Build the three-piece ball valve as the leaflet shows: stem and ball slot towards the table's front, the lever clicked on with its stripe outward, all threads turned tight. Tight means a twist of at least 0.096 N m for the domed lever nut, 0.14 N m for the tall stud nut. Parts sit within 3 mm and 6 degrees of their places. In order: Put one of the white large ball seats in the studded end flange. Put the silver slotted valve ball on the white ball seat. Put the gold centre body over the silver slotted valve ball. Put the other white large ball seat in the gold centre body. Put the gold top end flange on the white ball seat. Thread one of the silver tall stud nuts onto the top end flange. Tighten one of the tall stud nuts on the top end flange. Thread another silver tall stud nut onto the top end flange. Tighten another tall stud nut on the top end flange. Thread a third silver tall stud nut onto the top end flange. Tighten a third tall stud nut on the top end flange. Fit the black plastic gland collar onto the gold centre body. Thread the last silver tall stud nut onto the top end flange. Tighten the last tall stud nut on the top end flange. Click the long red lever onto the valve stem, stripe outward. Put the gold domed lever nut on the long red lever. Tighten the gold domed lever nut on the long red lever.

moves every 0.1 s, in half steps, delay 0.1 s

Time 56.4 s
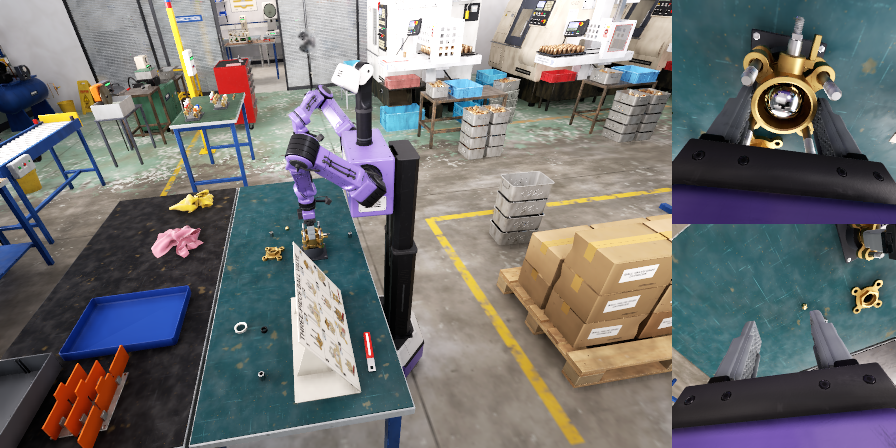C534 R458664616500600500483500402055e478609698 L463718561502600501512500401066e470601505

hold
L502502501500500500514
hold
hold
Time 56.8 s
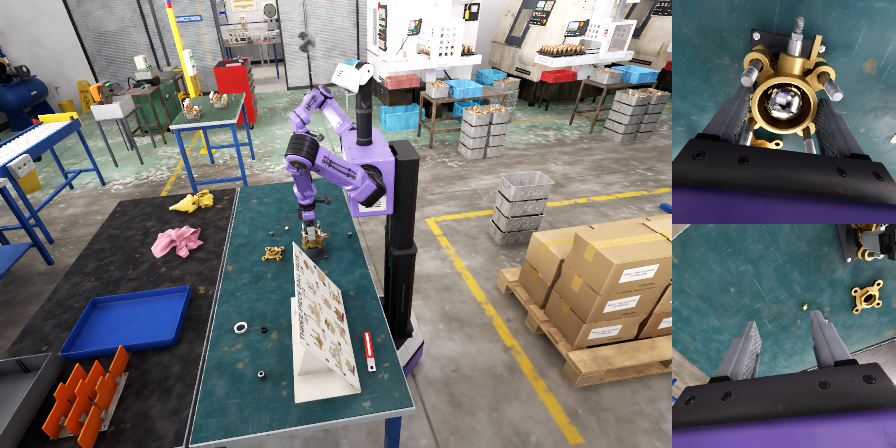C534 R458664616500600500483500402055e478609698 L463718561503600500512500401080e470601505

hold
L500498500
L500486500e507500486
L500466500
L500436500
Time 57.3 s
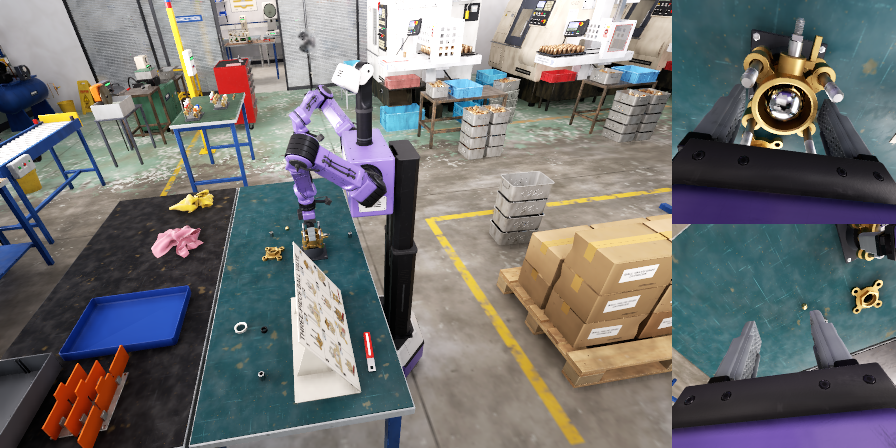C534 R458664616500600500483500402055e478609698 L463717561503600500512500401080e471600503

L497412496
L484410483e553480442
L467426465498500499500e545494435
L436460440e528516433
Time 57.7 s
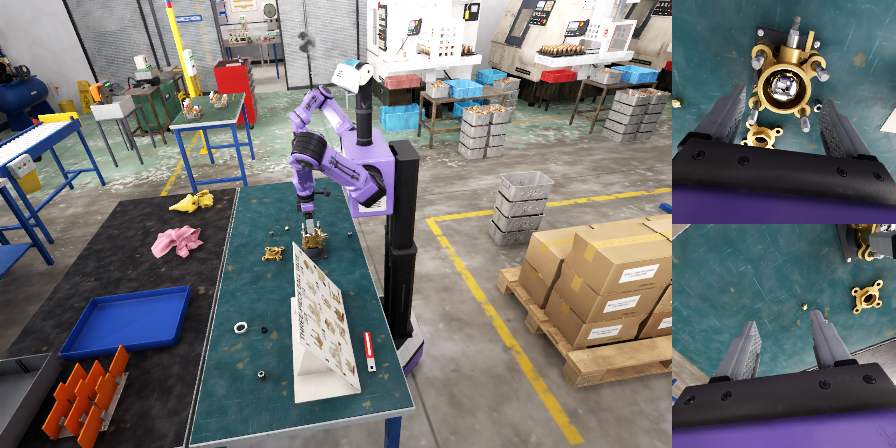C534 R458664616500600500483500402055e478609698 L462704560502600500512500401080e479597495

L413492416e515532436
L399518400496498500500e505544437
L395532389496498500486
L401540383
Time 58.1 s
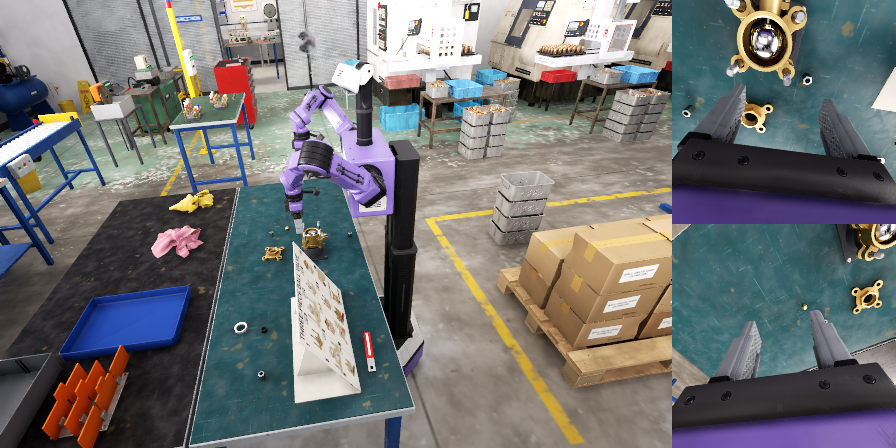C534 R458664616500600500483500402055e478609698 L448702547503600500513499401080e481603484

L408546378498500499500
L414554374499500497500e497560449
L420558371e497562453
L424562368497500496500e495564457
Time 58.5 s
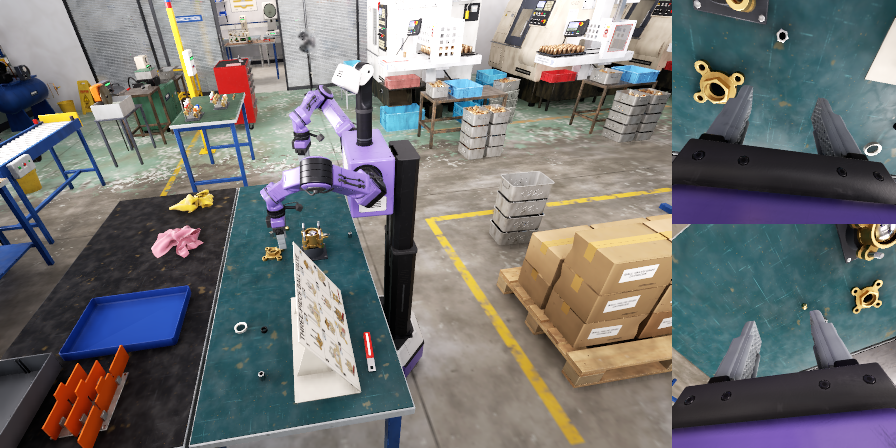C534 R458664616500600500483500402055e478609698 L433710528504600499513499401066e481612476

L428562366497500496500
L430558365
L434556362
L438552360499498502500e499556475
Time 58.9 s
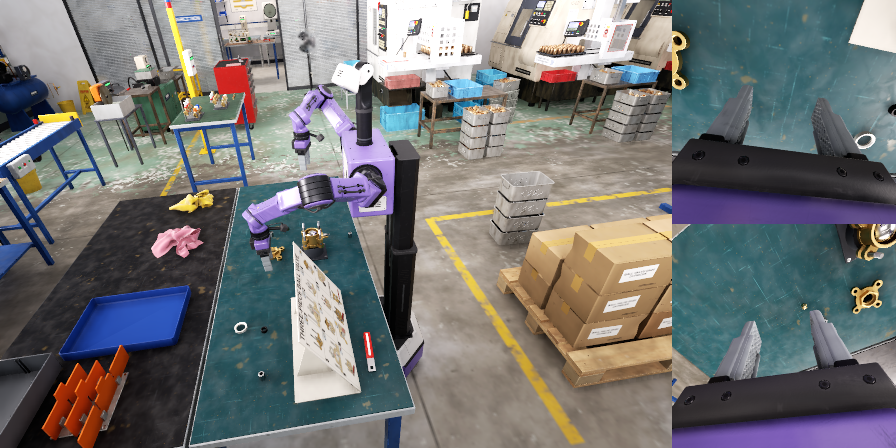C534 R458664616500600500483500402055e478609698 L422719507507600499513498401066e480621471

L441548357500498504500e501558476
L444544352e503560477
L447540351501500507500
L449538350500500509500
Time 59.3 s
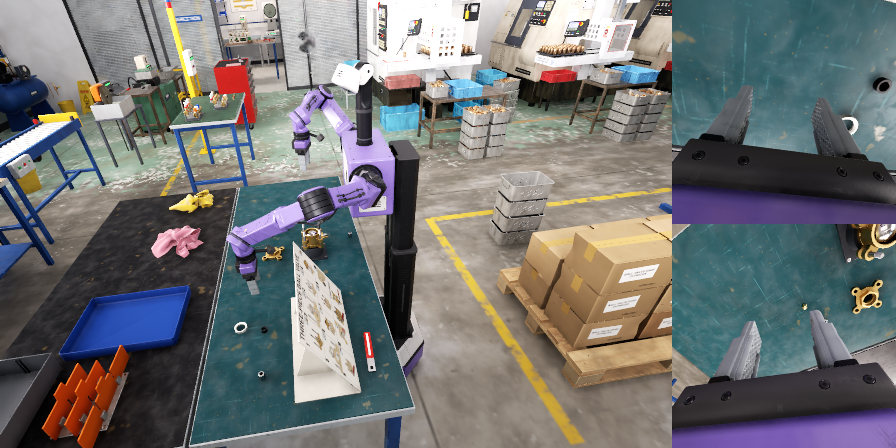C534 R458664616500600500483500402055e478609698 L412727484506600500514499401066e480631467

L453534356500500509500
L461528379498500508500
L473520409
L483512446
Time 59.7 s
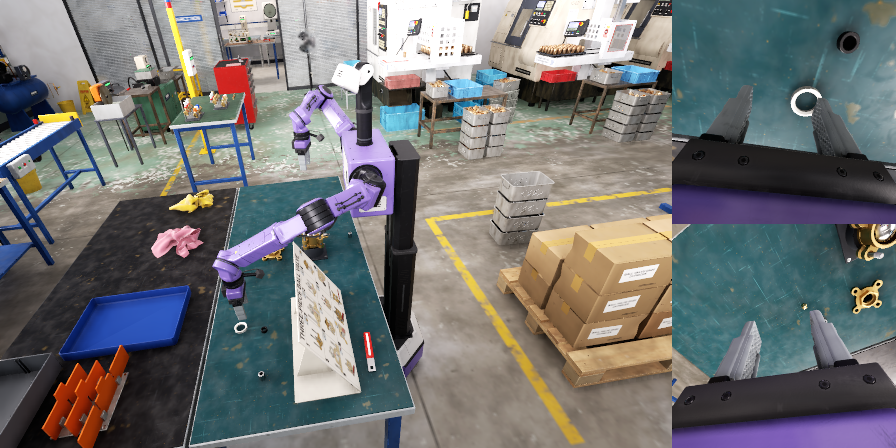C534 R458664616500600500483500402055e478609698 L405732463502600501514500401066e478638467

L491506475498500504500
hold
hold
hold
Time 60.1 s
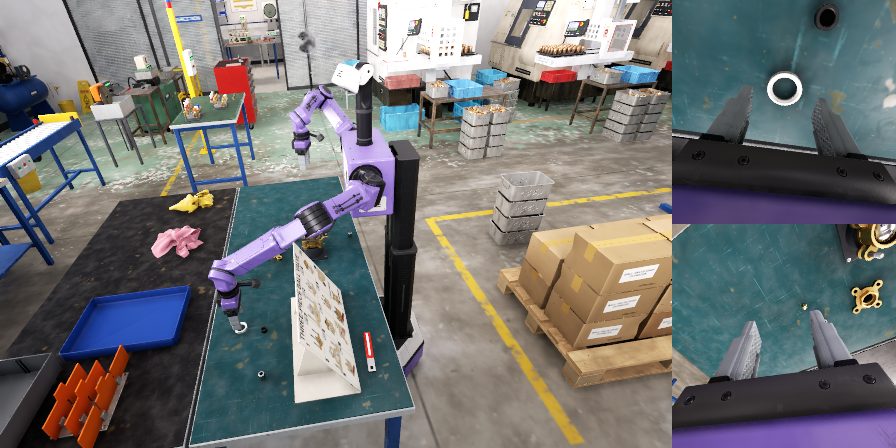C534 R458664616500600500483500402055e478609698 L403733458500600500514500401066e477639468

hold
L500518500
L500534500
L502546501
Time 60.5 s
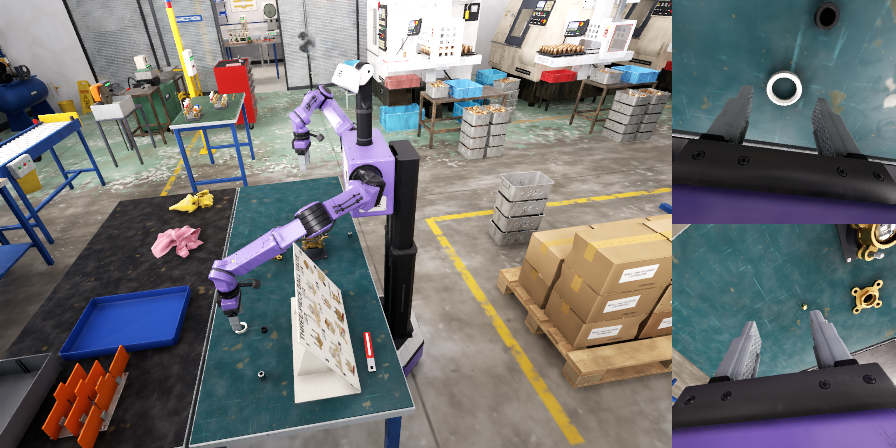C534 R458664616500600500483500402055e478609698 L403735458500600500514500401066e476640468

L500544500
L500536500
L500524500
L500512500
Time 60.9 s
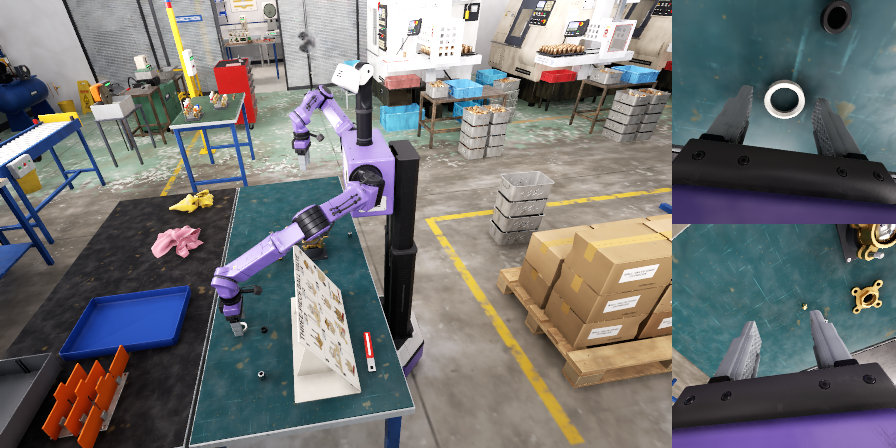C534 R458664616500600500483500402055e478609698 L403742458500600500514500401066e474644469

L502506501500500500460
L500502500500500500460
L501502498500500500460
L501502498500500500490
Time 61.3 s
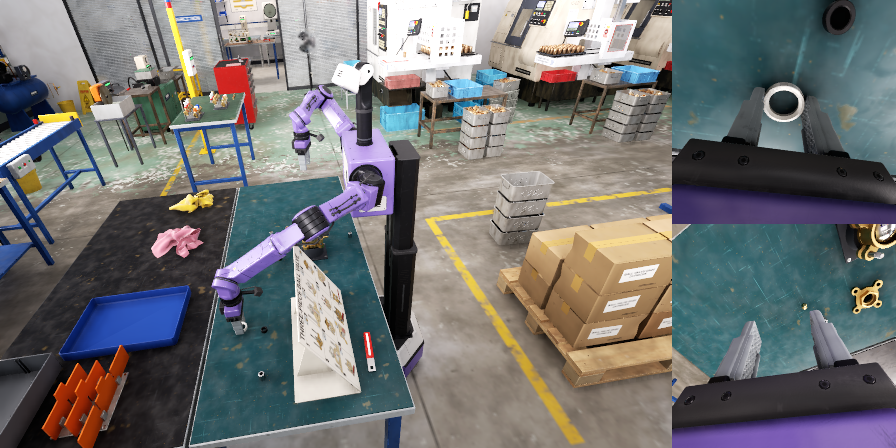C534 R458664616500600500483500402055e478609698 L403742458500600500514500401042e474644469

L500502500500500500490
L500502500500500500490
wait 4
L500486500e511498492
L503466504e515484488
L506438523500502500500
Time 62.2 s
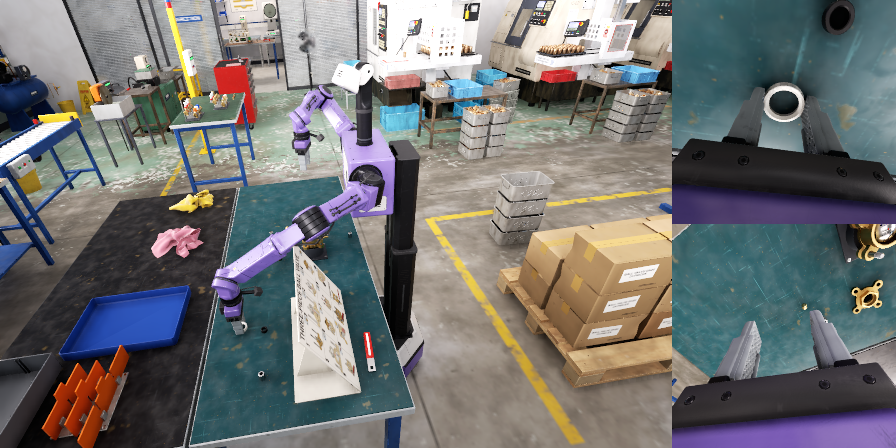C534 R458664616500600500483500402055e478609698 L404741458500600500514500401042e475644469

L514418550501502498500
L524404584500504496500
L531400610500504496500
L536398627501506494500e531432496
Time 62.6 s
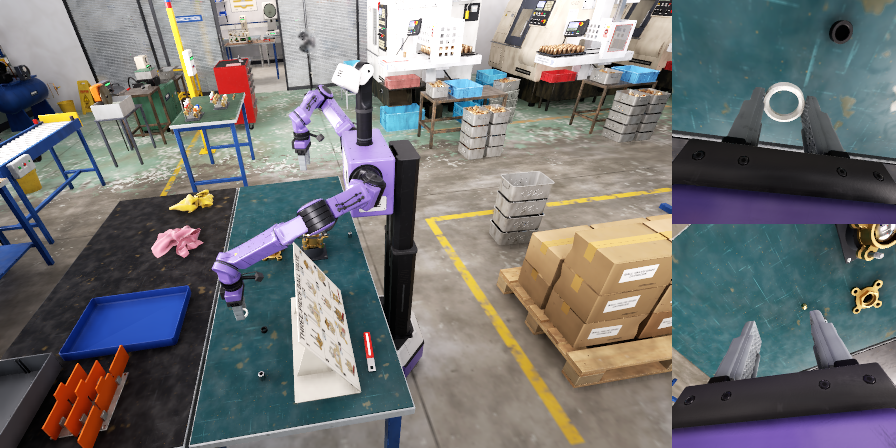C534 R458664616500600500483500402055e478609698 L406727468501600500512500401042e480633466

L540400631e529436501
L546404632501506494500e527440505
L554410631e526442507
L567420632501506498500
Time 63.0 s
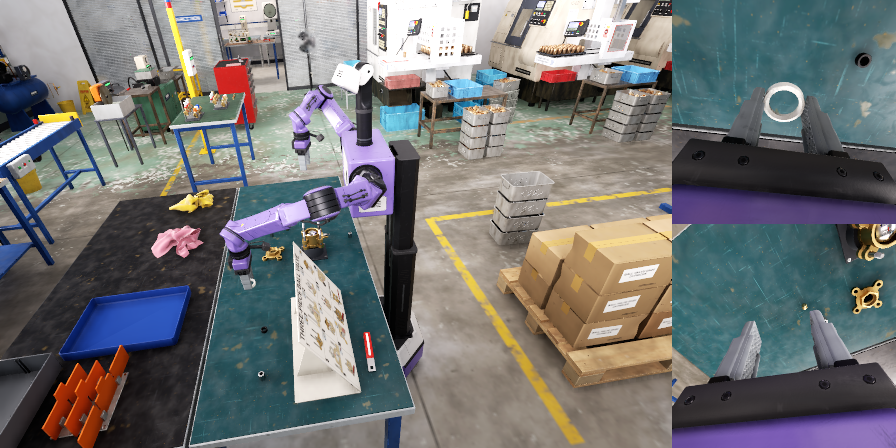C534 R458664616500600500483500402055e478609697 L413711489503600500509499400042e485623466

L577432630502506501500
L591444628504506502500
L602456625503506504500e535460502
L608466626503508504500e529464506
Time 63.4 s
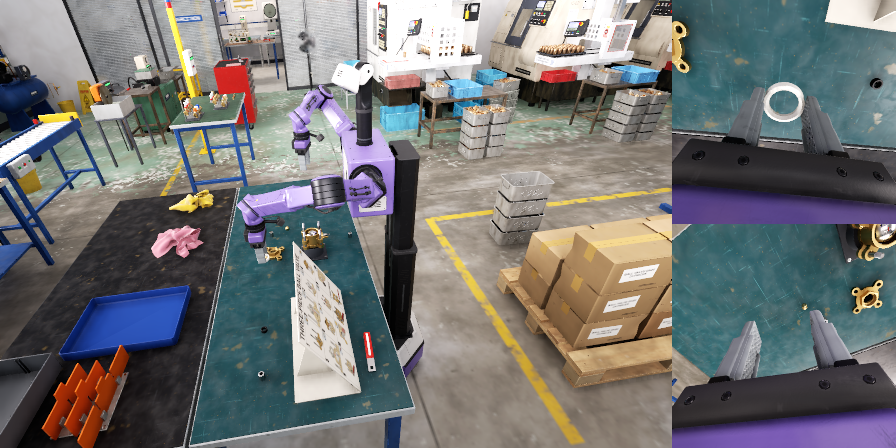C534 R458664616500600500483500402055e478609698 L426701510501600500506500400042e491615467

L609474629503510504500e517462515
L607482632502512501500e498456530
L604490635500514500500e480452548
L599498639500516500500e461448567
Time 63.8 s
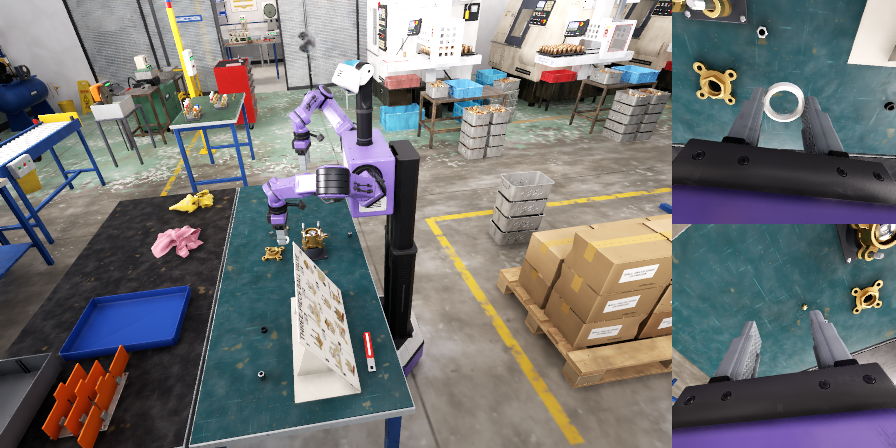C534 R458664616500600500483500402055e478609697 L443698530498600500500500400042e492608471

L595506642501518498500e445450584
L590514639501518498500e436454597
L584524629502516496500e432464605
L566540599502512496500e436482593
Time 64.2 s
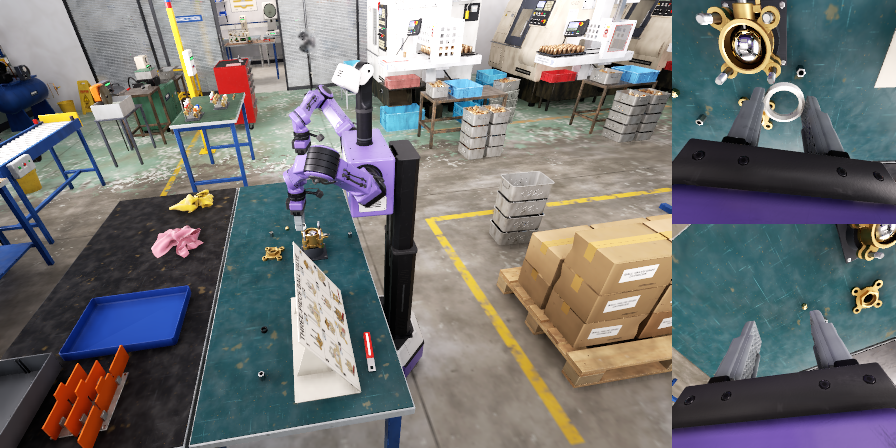C534 R458664616500600500483500402055e478609697 L458699552498600499491499400042e483600486

L545554566502508496500e443500576
L525558535e454512550
L511550514
L504532505
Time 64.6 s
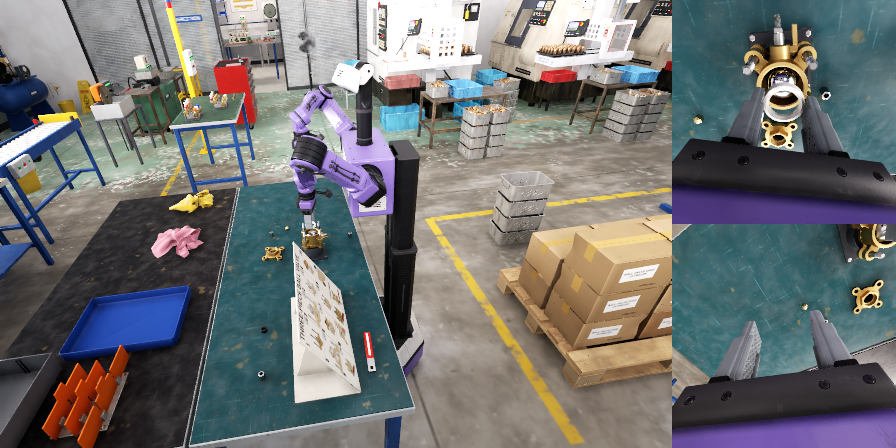C534 R458664616500600500483500402055e478609697 L463708561500600499487499401042e475600496

hold
hold
hold
hold
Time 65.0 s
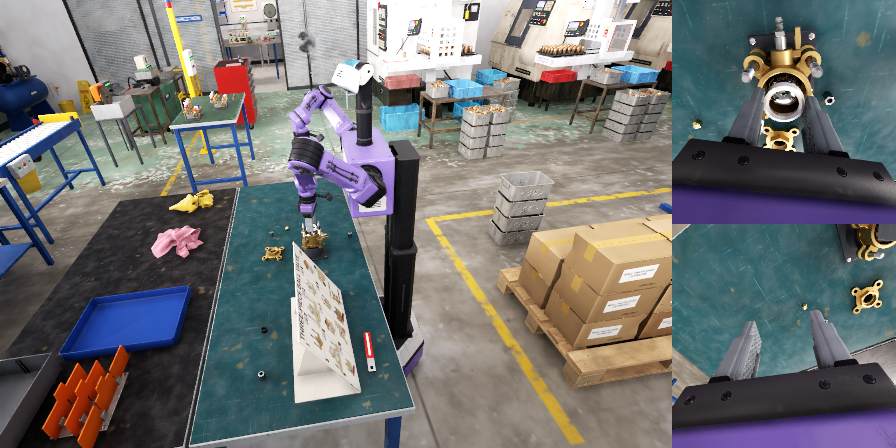C534 R458664616500600500483500402055e478609698 L463709561500600500487500401042e474601497

hold
L498510499
L498520499
L498526499499500497500
L500526500
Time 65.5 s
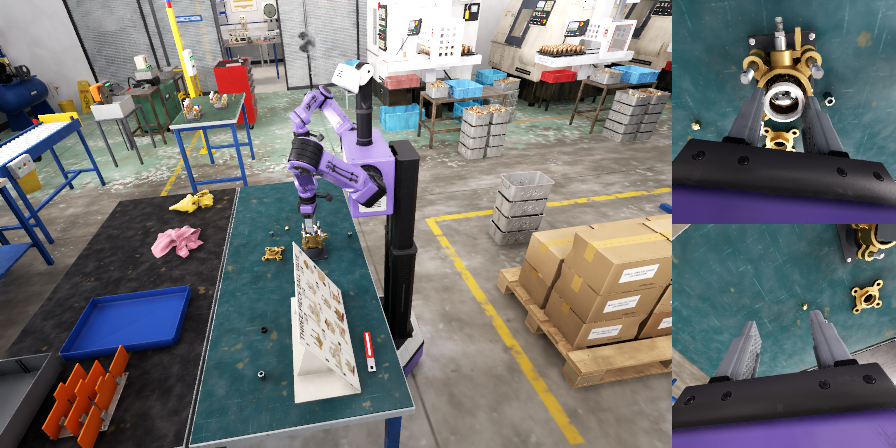C534 R458664616500600500483500402055e478609698 L463711561500600500487500401042e472602498

L500520500
L500514500
hold
hold
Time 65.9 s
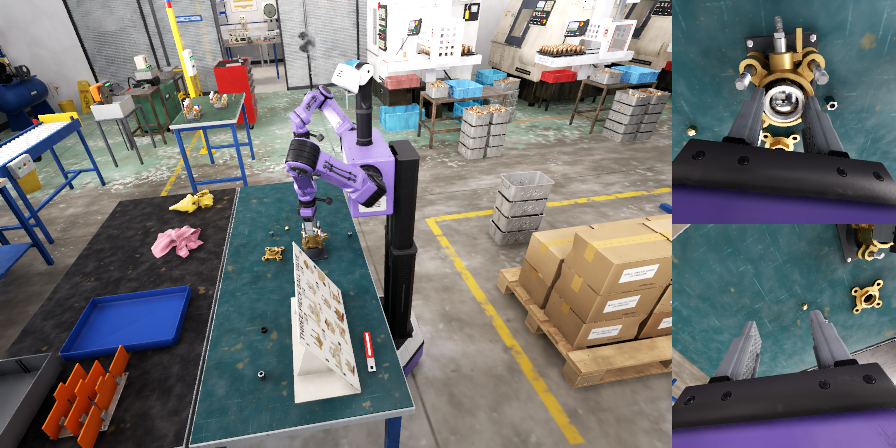C534 R458664616500600500483500402055e478609698 L463715561501600500487500401042e471603500

hold
hold
L500502500500500500513
hold
hold
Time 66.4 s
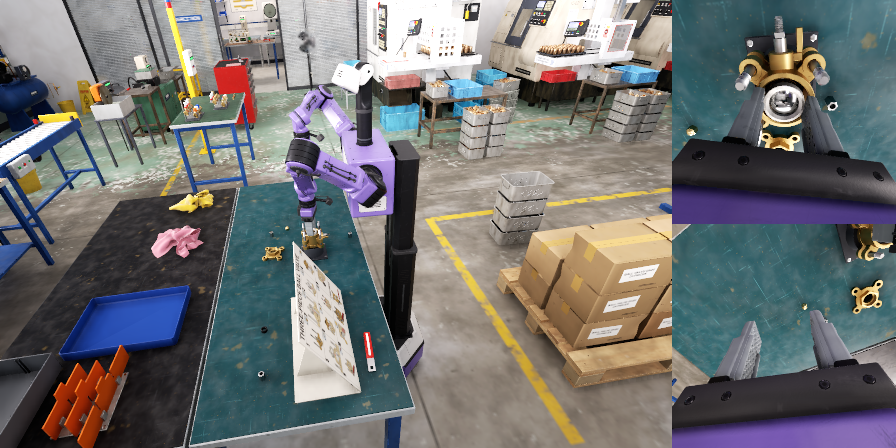C534 R458664616500600500483500402055e478609698 L463715561501600500487500401055e471603500

hold
L500500500
L500490500
L500474500e513494484
L500446500e528484472
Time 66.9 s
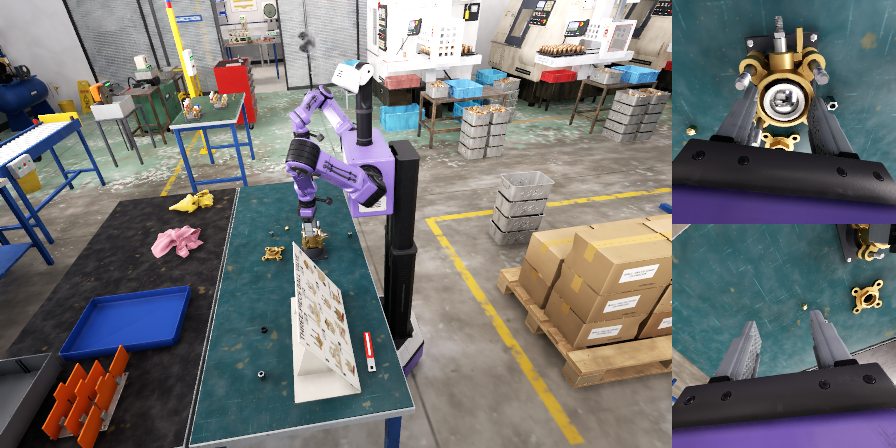C534 R458664616500600500483500402055e478609698 L463713561501600500487500401055e471602499

L496426500e539480464
L479424496
L454438494500498500500
L417464491
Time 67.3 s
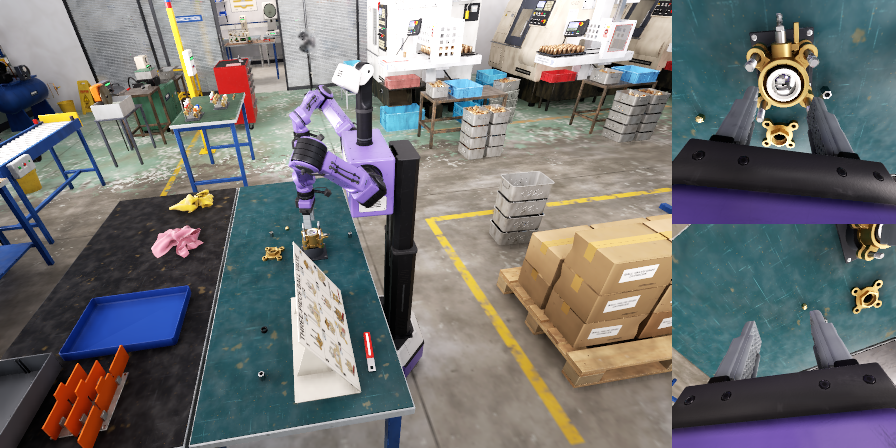C534 R458664616500600500483500402055e478609698 L460702560501600500487500401055e477599493

L387492489500494500500e475528496
L376528492500494500500e452542514
L379560498499492502515e437554526
L392590505499492502500e429564542
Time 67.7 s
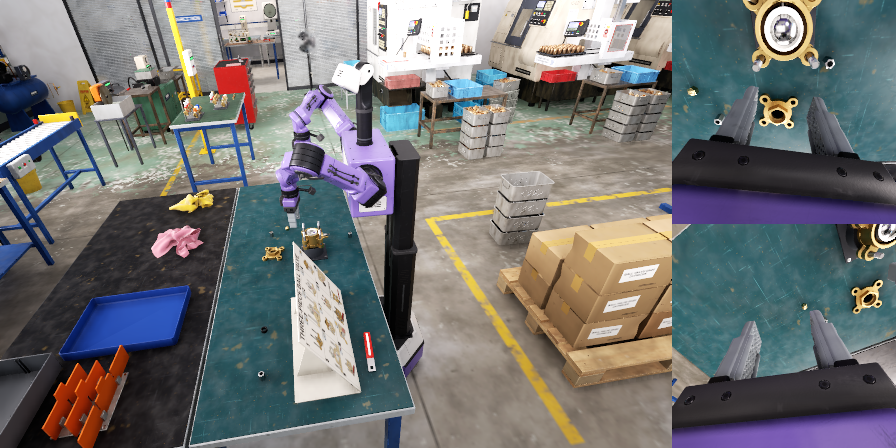C534 R458664616500600500483500402055e478609698 L442704559501600500490500400057e471605494

L400608511499492502500e426574547
L402616510501492503500e430582549
L402610506501492503500e439584545
L416592501e453574534
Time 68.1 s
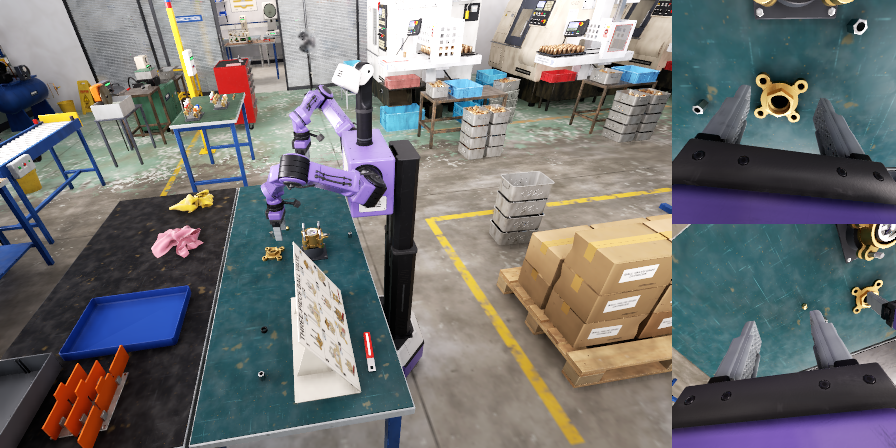C534 R458664616500600500483500402055e478609698 L426721561502600500495500400070e460617502

L435566500501496503500e467560524
L462540500
hold
hold
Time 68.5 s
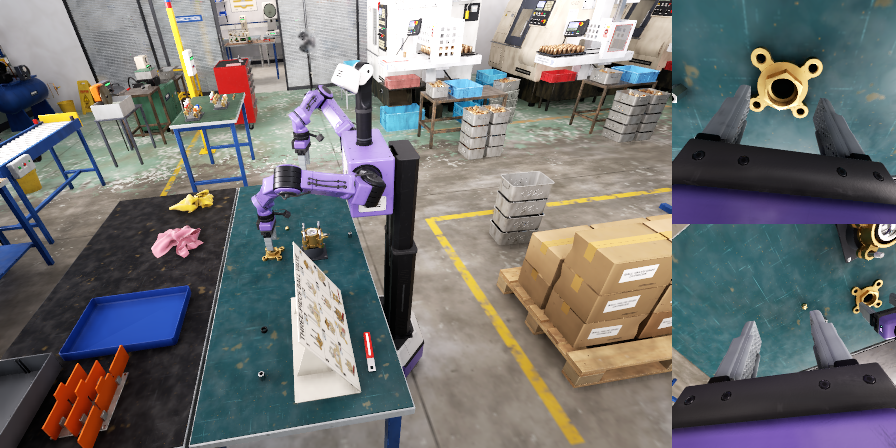C534 R458664616500600500483500402055e478609698 L418730561501600500497500400070e456625505

hold
hold
hold
L500520500
L499540502
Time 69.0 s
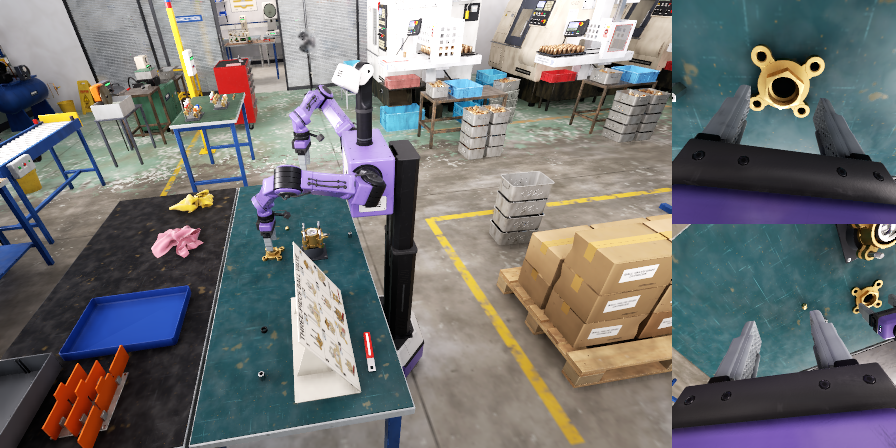C534 R458664616500600500483500402055e478609698 L417730561500600500497500400070e456625505

L499554502
L499552502
L500540500499500502500
L500526500
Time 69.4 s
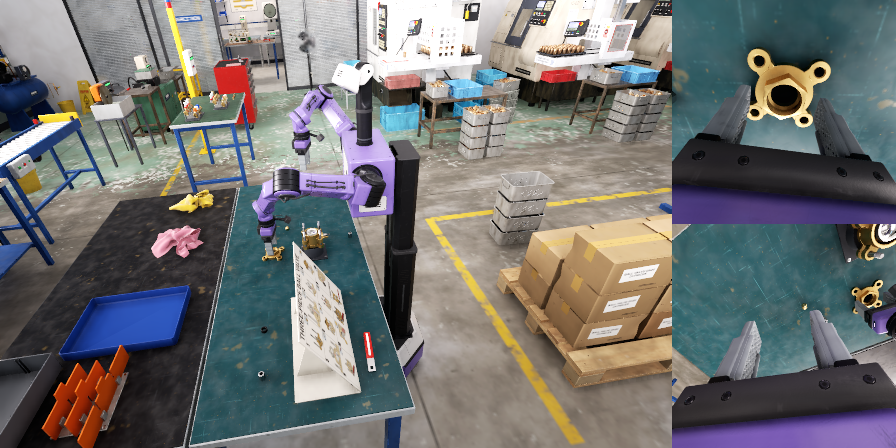C534 R458664616500600500483500402055e478609698 L417738561501600500497500400070e454630508

hold
L500506500500500500460
L500502500500500500460
L500502500500500500460
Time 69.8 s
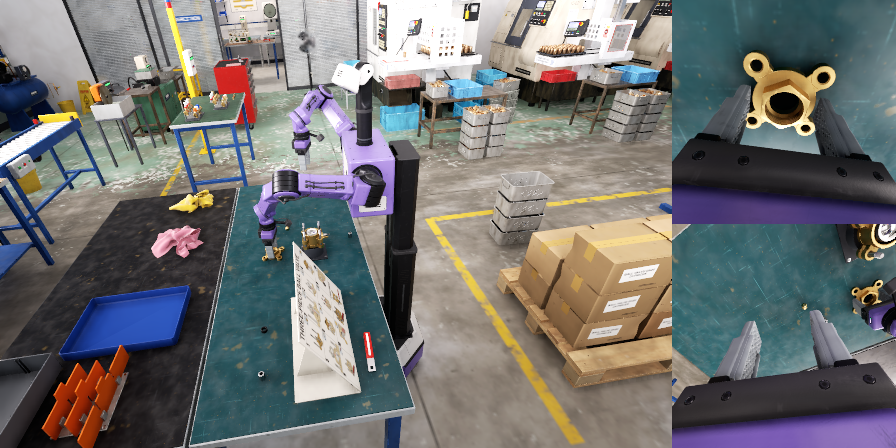C534 R458664616500600500483500402055e478609698 L417740561500600500497500400050e453631508

L500502500500500500490
L500502500500500500490
L500502500500500500490
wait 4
L500488500e503498490
L503468499
L510434498500498500500
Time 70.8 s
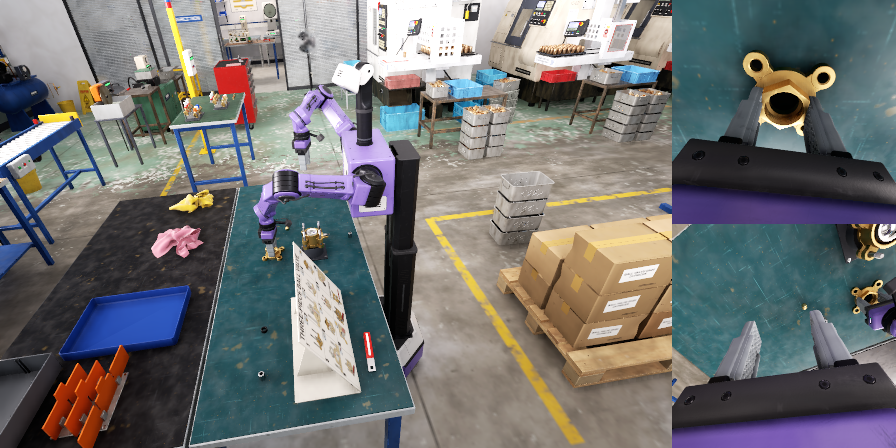C534 R458664616500600500483500402055e478609698 L417740561500600500497500400046e454630507

L523400499
L541370499500496500500e543412466
L555354499500496500500e554404461
L564346497500494500500e565404457
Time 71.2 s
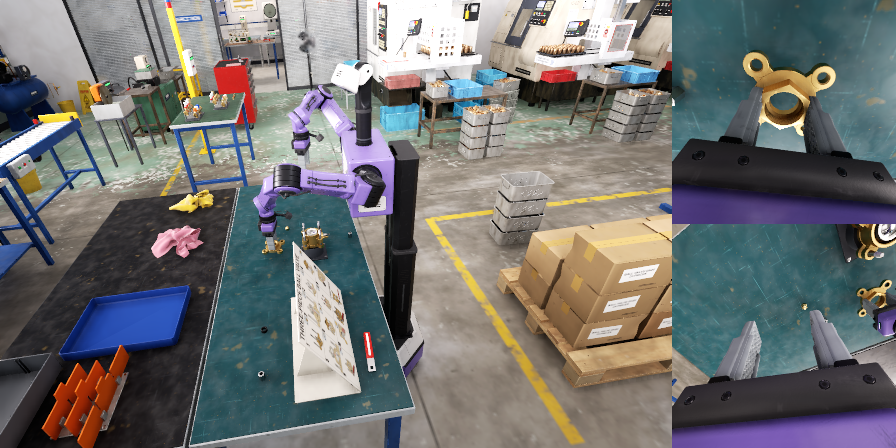C534 R458664616500600500483500402055e478609698 L421725560500600500498500400046e459618503

L570350496500494500500e573408459
L586368495500492500500e579416460
L605390493500488500500e582424464
L628424496500486500500e579434469
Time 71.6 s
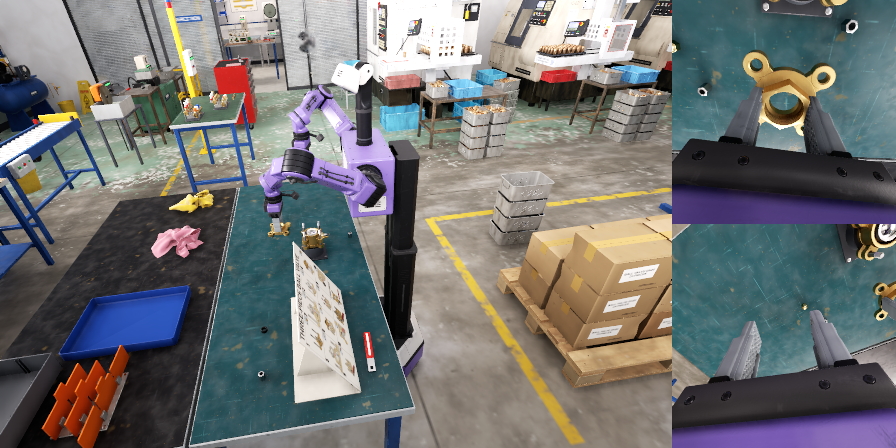C534 R458664616500600500483500402055e478609698 L433702560500600500502500400046e471604496

L644456500498484499500e572442479
L643490506499486497500
L628514510499488497500
L588532509501492498500
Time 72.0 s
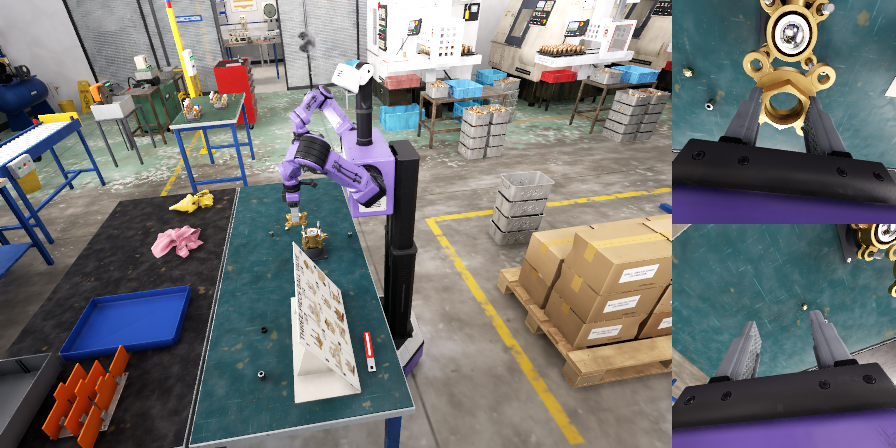C534 R458664616500600500483500402055e478609698 L455696560499600500510500401046e481596494

L549538505
L520530501
hold
hold
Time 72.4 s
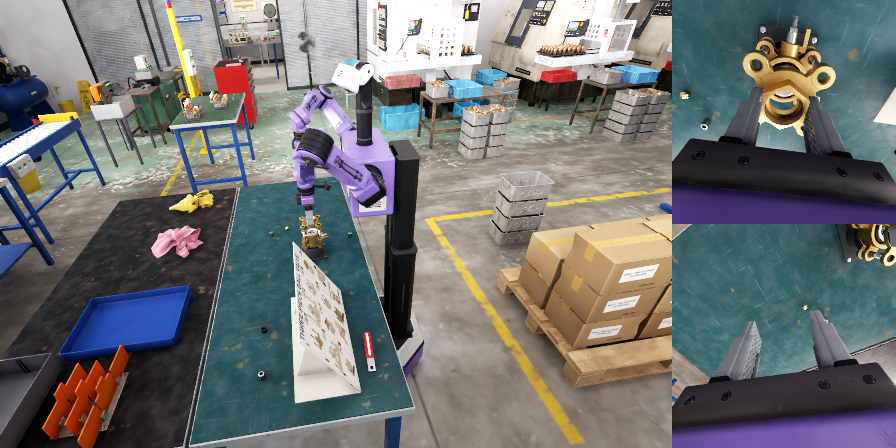C534 R458664616500600500483500402055e478609698 L463701561500600500513500401046e480595497

L502498501
hold
hold
L500504500
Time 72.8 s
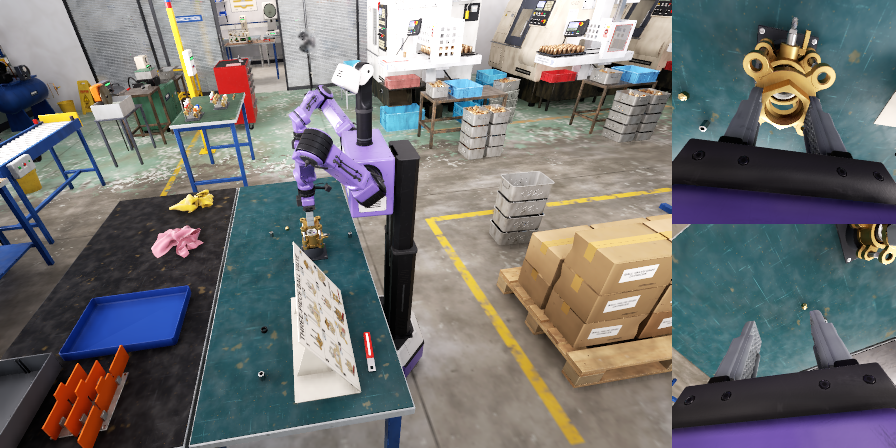C534 R458664616500600500483500402055e478609698 L463702561500600500513500401046e480595497

L498510499499500497500e487512500
L500516500
L500518500
L500518500
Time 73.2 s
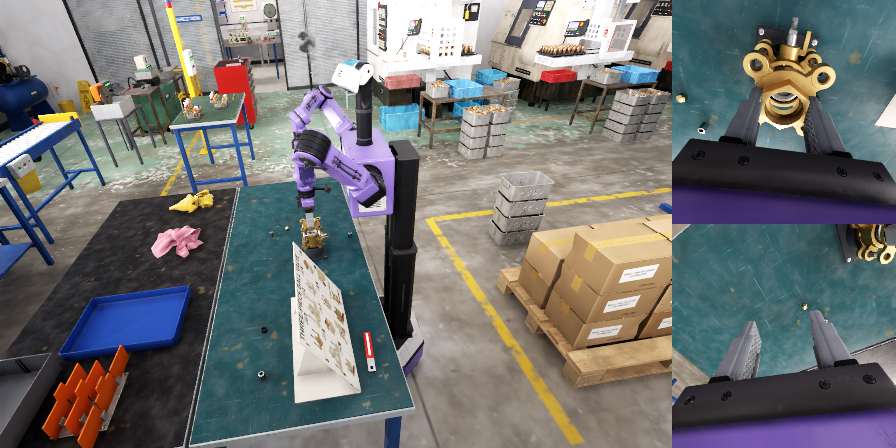C534 R458664616500600500483500402055e478609698 L463704561501600500513499401046e478596498

L500518500
L502516501
L502518501
L502518501
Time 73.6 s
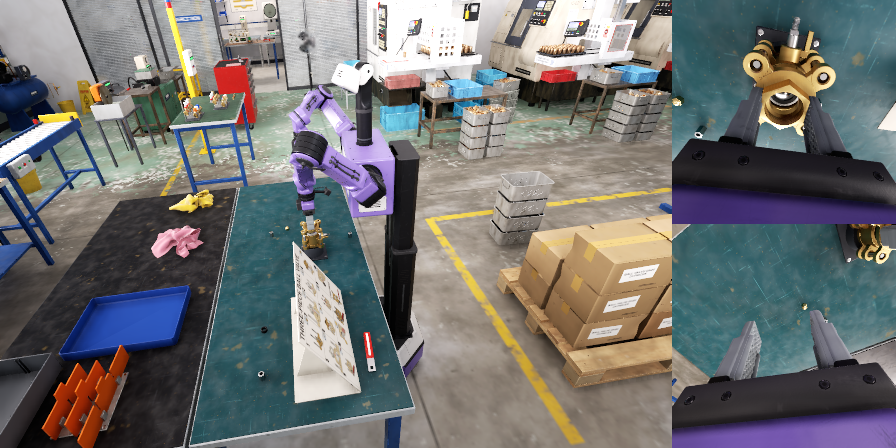C534 R458664616500600500483500402055e478609698 L463707561501600500513499401046e476597500

L500518500
L500514500
L500510500
hold
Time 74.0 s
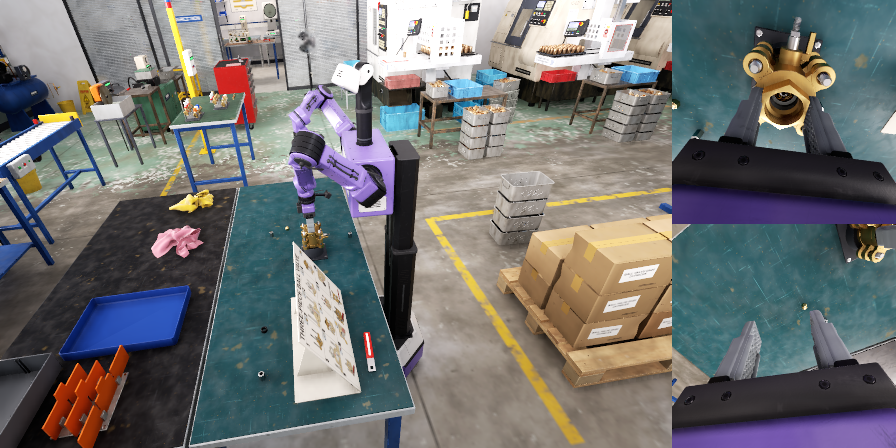C534 R458664616500600500483500402055e478609698 L463711561501600500513499401046e474598502

hold
hold
L501500498501500498500
hold
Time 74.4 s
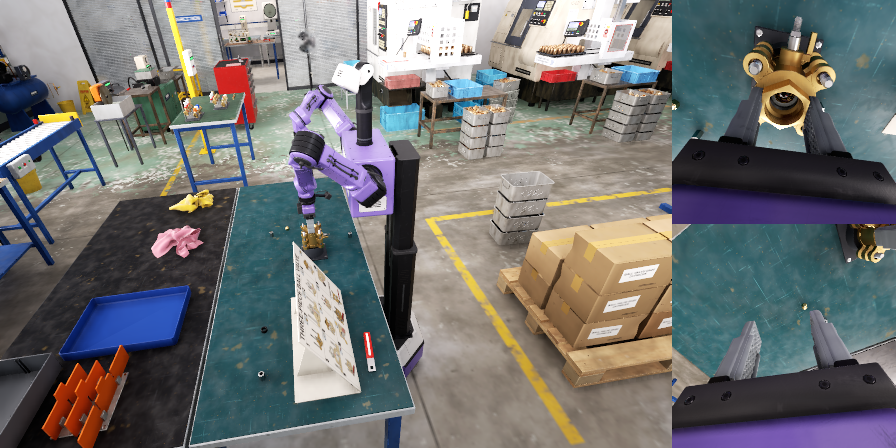C534 R458664616500600500483500402055e478609698 L463711561501600500513500401046e474598502

hold
hold
L501504498500500500511
hold
hold
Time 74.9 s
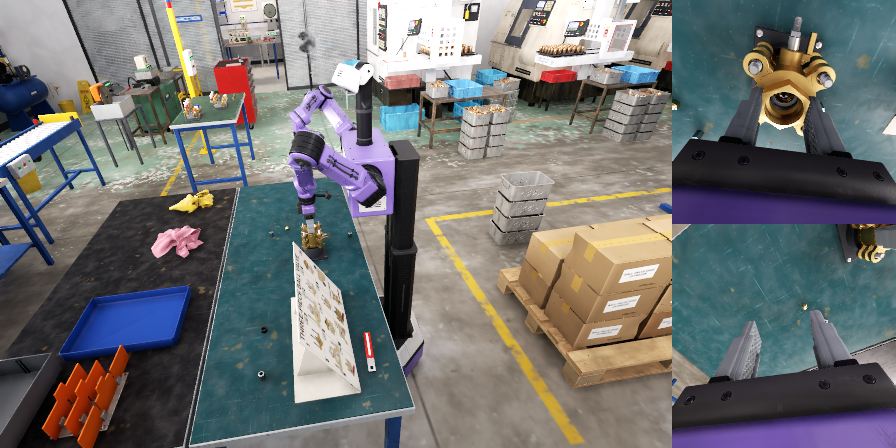C534 R458664616500600500483500402055e478609698 L463711561501600500513500401057e474598502

L500500500
L501494503
L501482503
R501502494500494500485 L500466500e518494478
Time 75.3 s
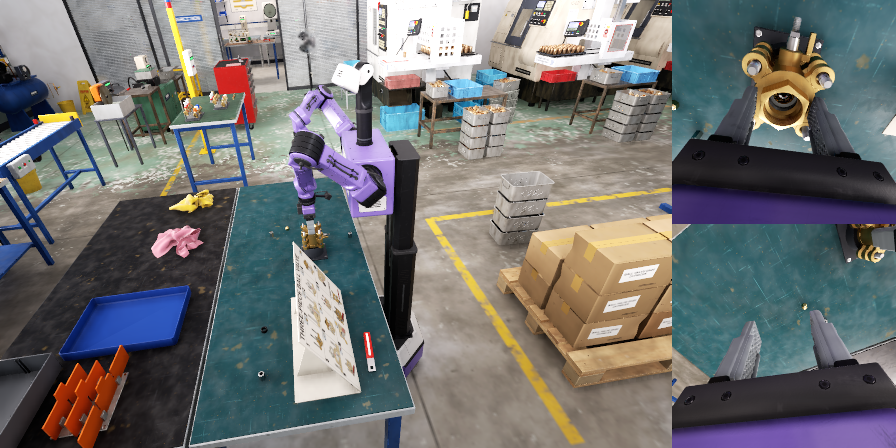C534 R458664616500600500483500402055e478609698 L463711561501600500513500401057e475597501

R501508480500484500500 L499446497e529490466
R501520458500464500500 L489440487500494500500
R503532434500444500500 L472448472500486500500
R502542413500426500500e422500424 L445470449500474500500
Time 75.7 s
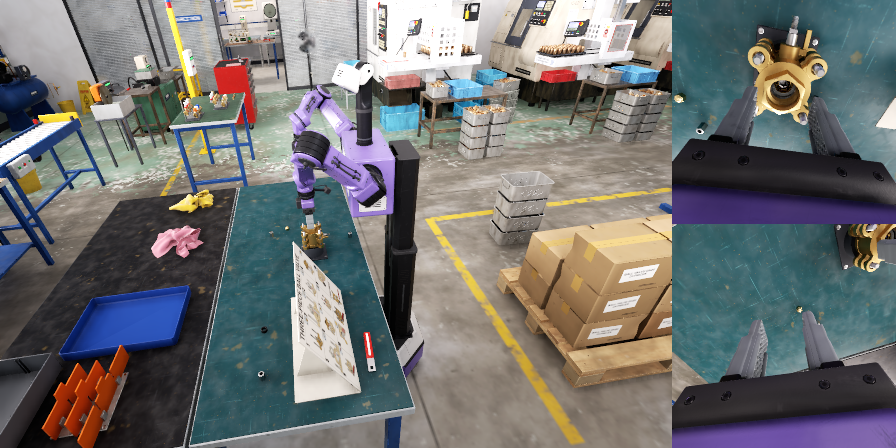C534 R458666611500600500498500400040e474608693 L462702559501600500515500401057e480596495

R501548402500416500500e414508410 L417496425498460499500
R502550395500410500500e409520401 L400516406498452499500
R501550394500408500500e414530397 L394528391498446499500
R500550396498408499500e421540396 L400536381497448501500
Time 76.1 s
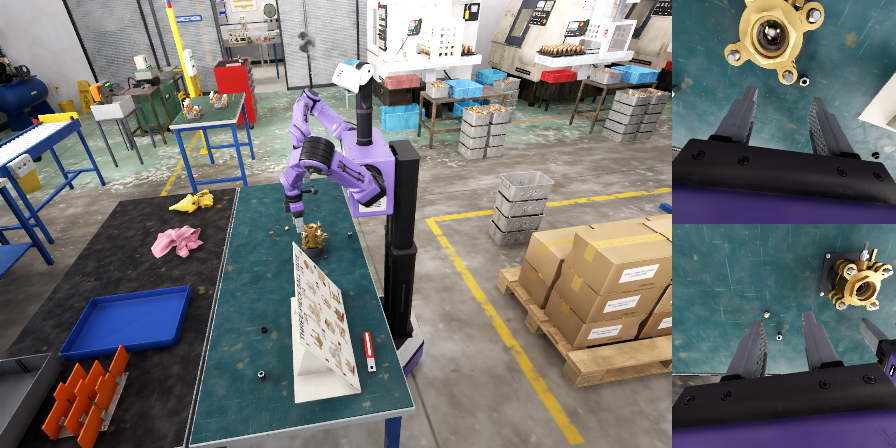C534 R458674595500600501544501410040e459610678 L447703546501600500538500408057e482599488

R500550396498408499500e427548397 L408538373497450501500
R499550398498410499500e436556397 L419540366496452500500
R496550399498410499500e442564398 L429540359496454500500
R492550399497410496500e451572398 L440542354496454500500
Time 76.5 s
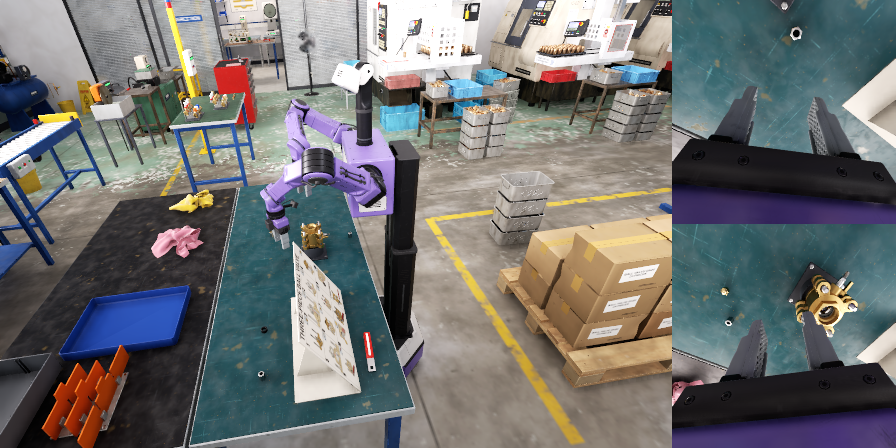C534 R458682579501600501582500443040e448618661 L433709526502600500562498421057e483605480

R489550400497408496500e460574403 L452540349496452500500
R489550400497408496500e469578403 L469540347497448501500
R488548401497408496500e478582403 L482538344497442501500
R487548403496410498500e487582403 L495536344498436504500
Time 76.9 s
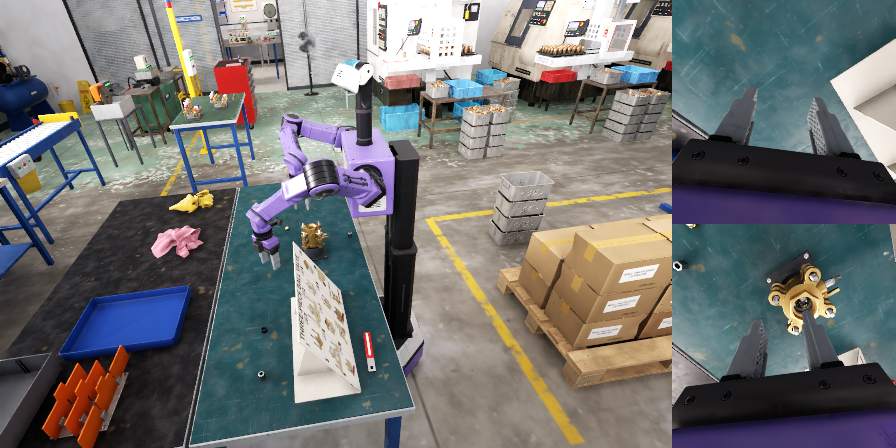C534 R456690563503600502600497491040e443630645 L427715502503600499581497442057e486610473

R485548402495410497500e495582410 L507534344498432504500
R485550402495410497500e504582410 L512530360500438504500
R485550402496408495500e513578410 L512524389499450502500
R484550404495408497500e521578407 L509516426499466502500e516510486
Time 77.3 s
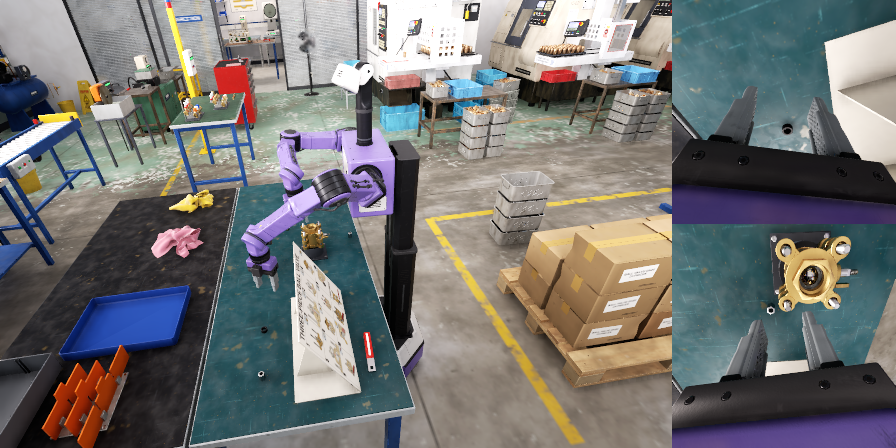C534 R454698547505600502592495540040e443643630 L428720479501600500596499473057e493615466

R484552409495410497500e528576411 L504508462e508506493
R486560423494414499500e531578426
R487576446495418502500e529578448 L500500496
R487596477495424504500e521582482
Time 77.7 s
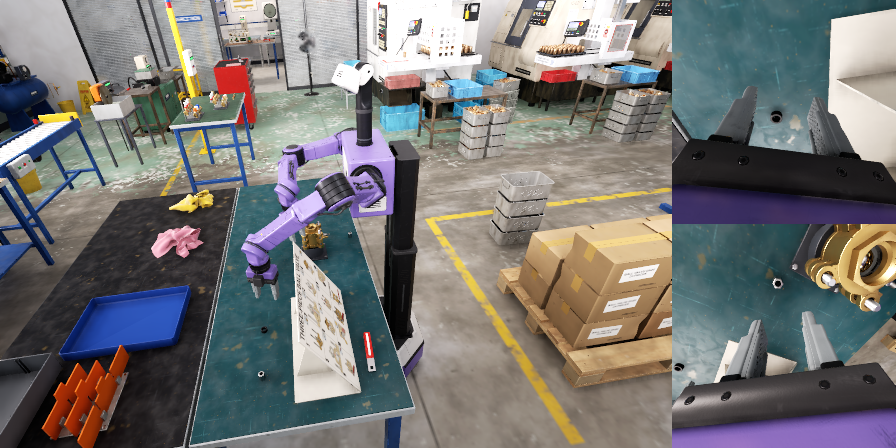C534 R451707534506600502562495578040e447655617 L428721474501600500598499481057e494616465

R488618510494432508500e510586516
R492620529495442509500e504582536
R493602535495456509500e501566541
R497570528496472507500e500544530
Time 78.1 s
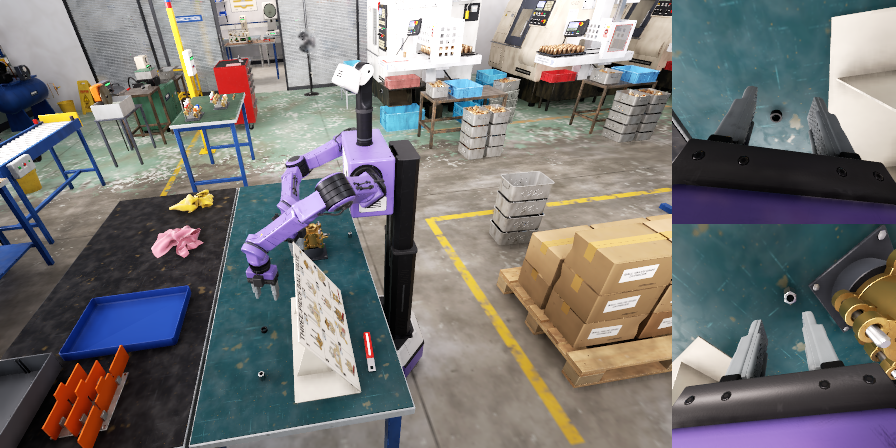C534 R450725536502600501532499595040e449668619 L428721473501600500598499481057e494616465

R499538515498484504500e502526519
R501516507499494502500e500510509
L500500500
hold
